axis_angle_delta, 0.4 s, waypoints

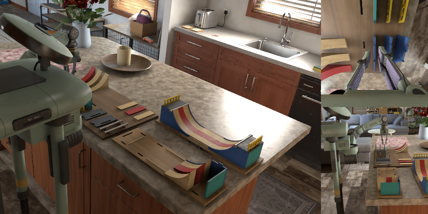R 572 402 126, 0 0 -100, -100 10 0, 21. Base. Camera -447 -928 837, 73 51 -46, 62 -78 10

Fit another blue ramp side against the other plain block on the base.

position: 0.0 0.0 -4.9; rotation: -0.33 -0.81 -0.48 0.1
base: 0.0 0.0 0.0
